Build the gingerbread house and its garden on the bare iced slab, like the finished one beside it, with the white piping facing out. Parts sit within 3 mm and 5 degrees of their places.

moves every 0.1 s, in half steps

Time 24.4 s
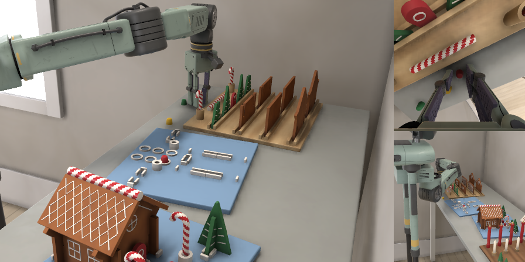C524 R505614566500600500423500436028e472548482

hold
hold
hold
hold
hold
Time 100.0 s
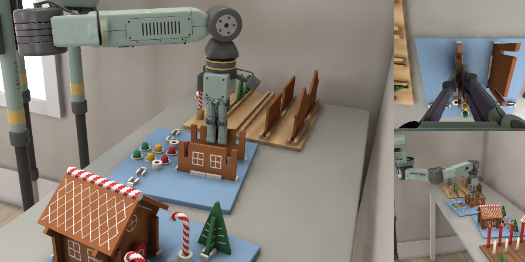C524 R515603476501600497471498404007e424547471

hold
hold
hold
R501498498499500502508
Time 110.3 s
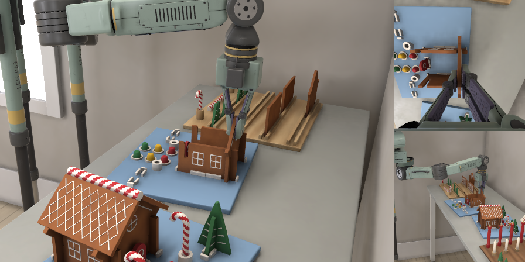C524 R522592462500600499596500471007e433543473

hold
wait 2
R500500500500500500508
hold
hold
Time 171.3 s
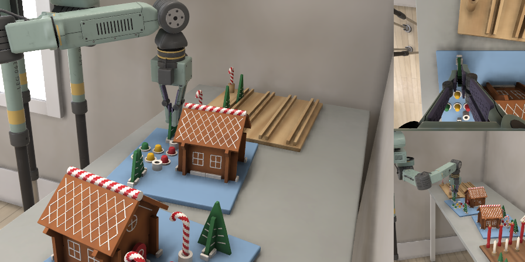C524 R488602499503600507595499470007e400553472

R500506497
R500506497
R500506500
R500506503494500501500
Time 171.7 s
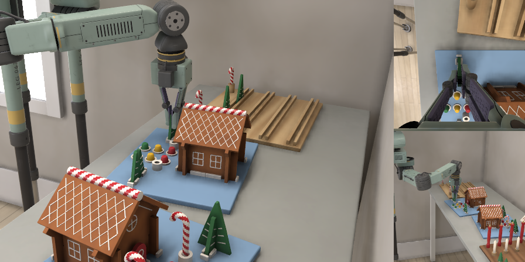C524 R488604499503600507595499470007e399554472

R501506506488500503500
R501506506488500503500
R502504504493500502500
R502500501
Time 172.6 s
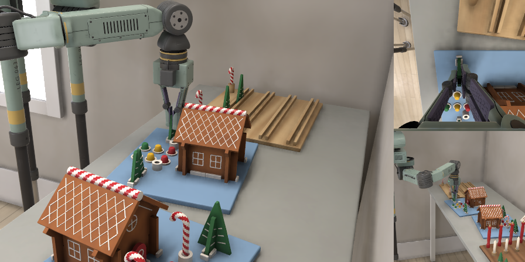C524 R488604500501600500595499470008e402551471

hold
hold
hold
hold
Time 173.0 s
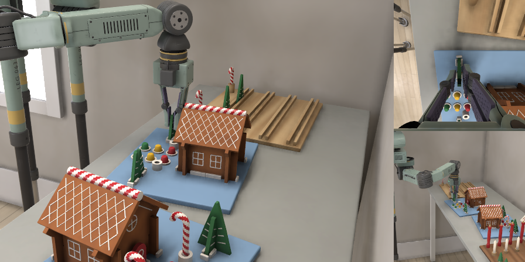C524 R488605500501600500595499470015e402551471

hold
hold
hold
hold
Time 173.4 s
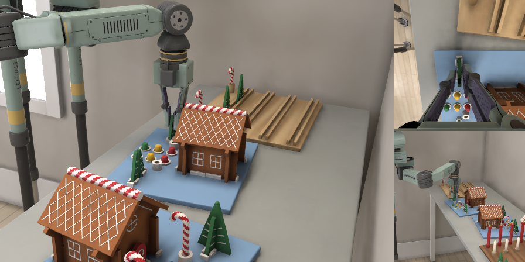C524 R488605500501600500595499470015e402551471

R500484500
R500464500500500500505
R500448503
R505438506
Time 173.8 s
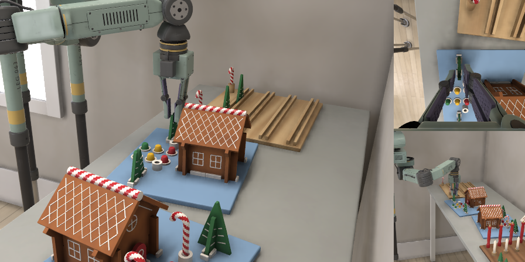C524 R488598500501600500595499470020e403547472

R522436527499502502500
R544444552499506502500
R560462569500506500500
R568476578500506500500
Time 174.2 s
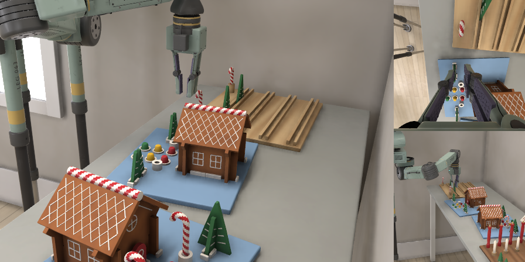C524 R495586508501600499595499468020e416538472

R570484580502506501500
R572488584502506501500
R573490585501506498500
R570494580501506498500
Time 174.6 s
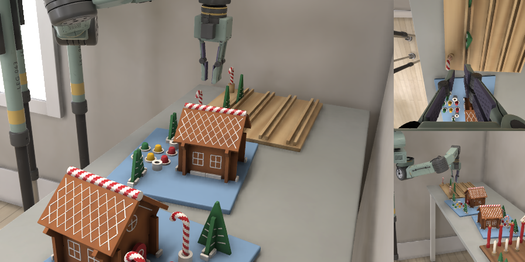C524 R513582529500600499593500463020e439531477

R560506569501506498500
R547520557
R527524531
R510524510
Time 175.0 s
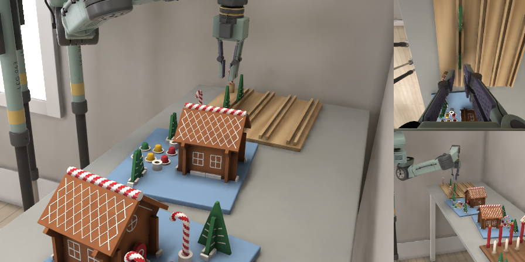C524 R523585541500600500592500461020e454530483

R502518501
R500510500500502500500
R500504500
hold
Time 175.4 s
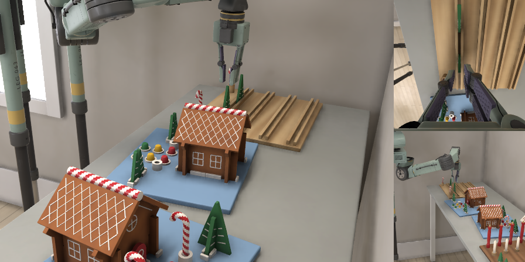C524 R524588541500600500591500460020e455531483

R500500497
hold
R500502500
R500516500
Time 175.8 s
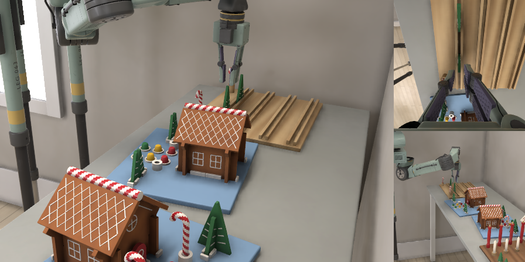C524 R524588541500600500591500460020e455531483

R500528500
R500530500
R500526500
R500518500
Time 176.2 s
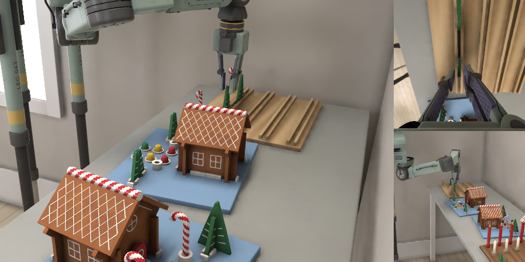C524 R524594541500600500591500460020e455534482

R499510502
R500504500
R500502500
R500500500500500500488
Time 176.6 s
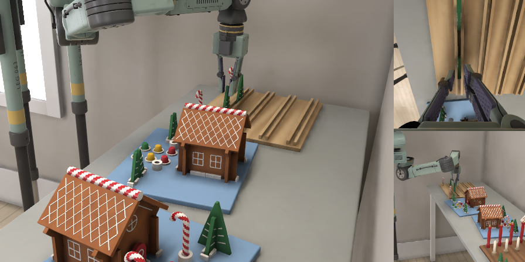C524 R524596541500600500591500460020e455535482

hold
hold
hold
hold
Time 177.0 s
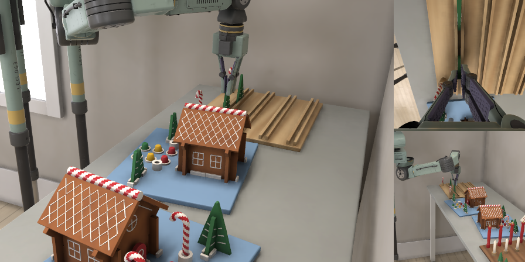C524 R524596541500600500592500460007e455535482

hold
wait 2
R500484500
R500464500
R500446500
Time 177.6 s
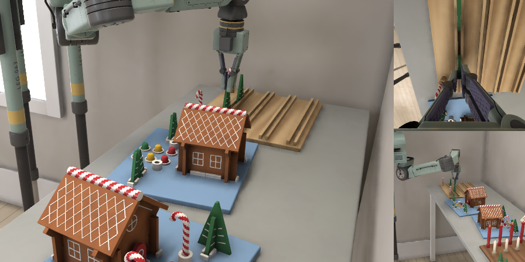C524 R524592541500600500592500460007e455533482

R500434497
R495426491500502500500
R487426477500506500500
R472438448500516500500
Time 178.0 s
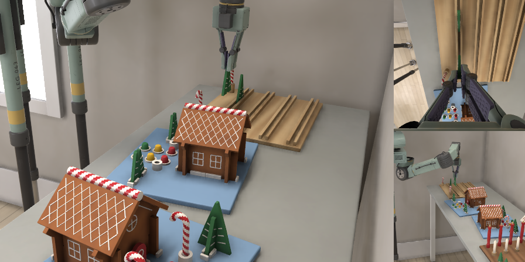C524 R522576538500600500591500458007e451526483

R458456424500528500500
R450472411500538500500
R450482408500542500500
R450486405499546502500
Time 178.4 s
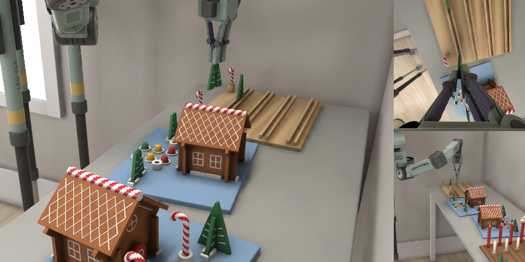C524 R512569520501600500576499435007e433524479

R448488404500546503500
R448488404499546502500
R450488405499546502500
R448486407499546502500
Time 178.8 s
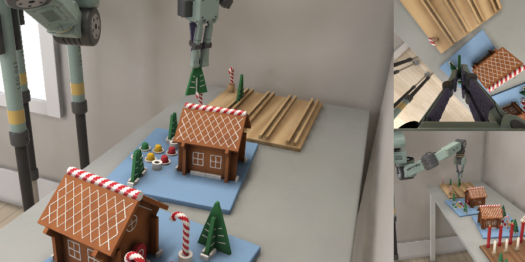C524 R500566499500600500549500413007e414524477

R448488407500546500500
R448488404500546500500
R450488405499544502500
R450490405499544502500e458508505
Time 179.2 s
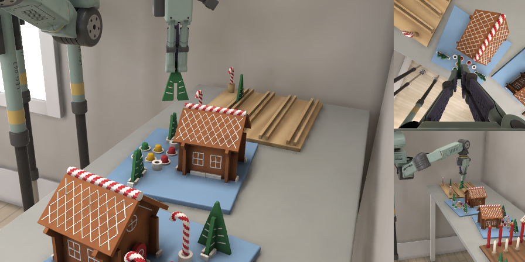C524 R489563478500600500516500401007e401524479

R450496405499546502500e462512503
R450506405499546502500
R451518409497542500500
R458540424497534500500
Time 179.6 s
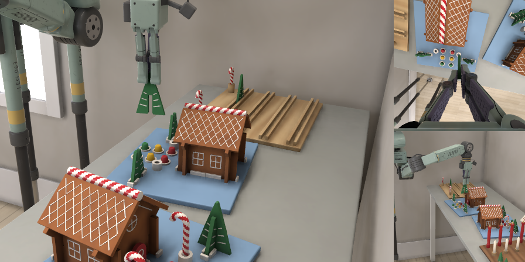C524 R477565457500600500481500402007e393526480

R469554443499522502500
R483552467500512500500
R494540488
R498526499
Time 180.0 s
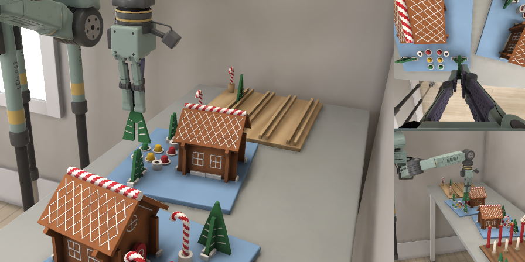C524 R472575449500600500470500405007e389531479

R502516501
R500508500
R500504500
hold
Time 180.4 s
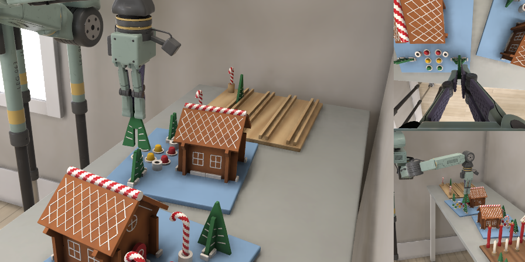C524 R472578449500600500470500404007e389532479

hold
R500500500
hold
R500502500
R500512500498498499500
R500522500498496499500
R500530500
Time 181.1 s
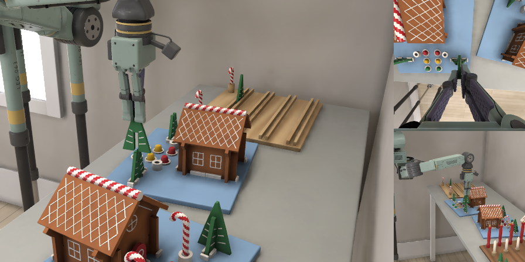C524 R472580449500600499472499404007e388534479

R500534500
R500536500
R500534500
R500534500
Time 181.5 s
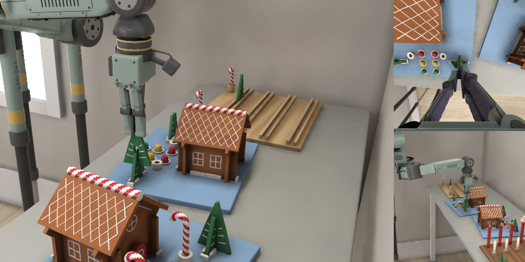C524 R473588449500600499472499404007e387537478

R500534500
R500530500
R500522500
R500516500
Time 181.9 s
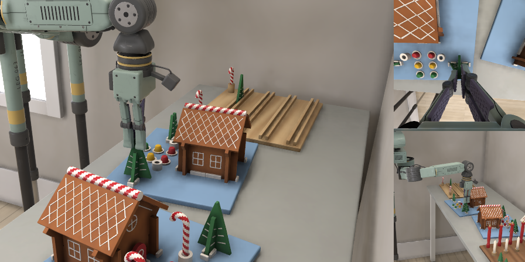C524 R472594449500600499472499404007e387540478

R500510500
hold
hold
R500500500500500500508
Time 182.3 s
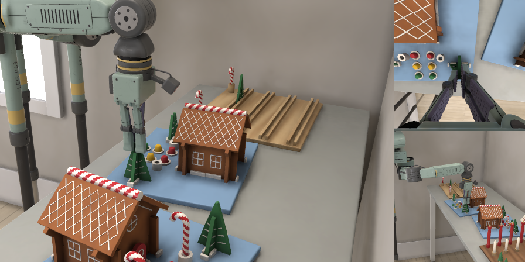C524 R472596449500600499472499404007e387541477

hold
hold
hold
hold
hold
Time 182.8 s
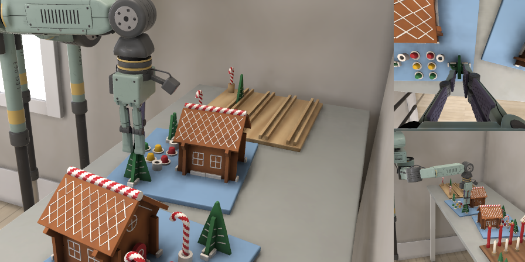C524 R472596449500600499472499404015e387541477

R502484501
R500466503500500500505
R504452508500498500500
R508446519500496500500
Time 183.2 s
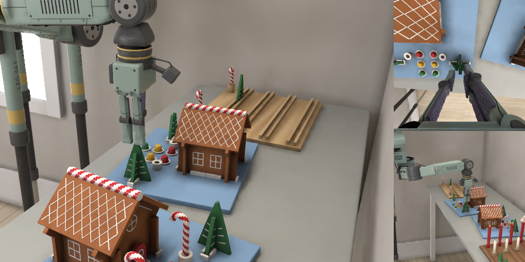C524 R473589449500600499473499404020e387538478

R523448546500492500500
R536462571499486502500
R545478586499476502500
R549490594502468501500
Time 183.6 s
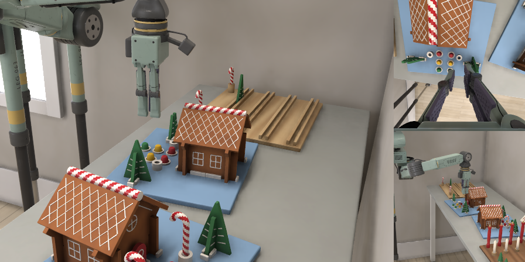C524 R480581463500600498484498401020e392532478

R550496595503464500500
R551496598503464500500
R549498594500464500500
R549498594500464500500
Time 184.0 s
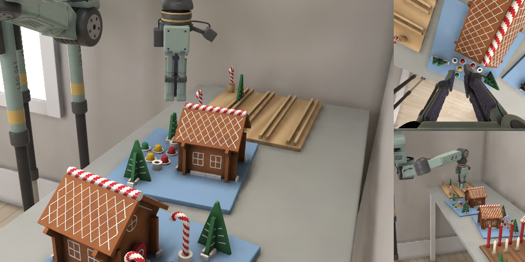C524 R491580484500600498511498401020e402531476

R549498596503464500500
R549498596503464500500
R549498594500464500500
R550498595500464500500
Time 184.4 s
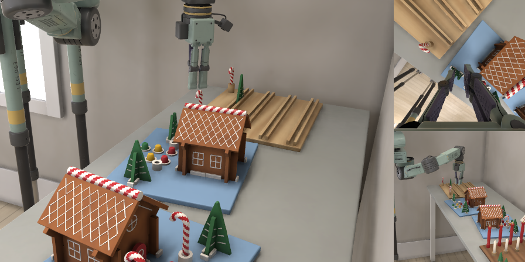C524 R502579506500600499538499408020e418529475

R549498594502466501500
R549498594503466500500
R549498594501464498500
R547498592501464498500
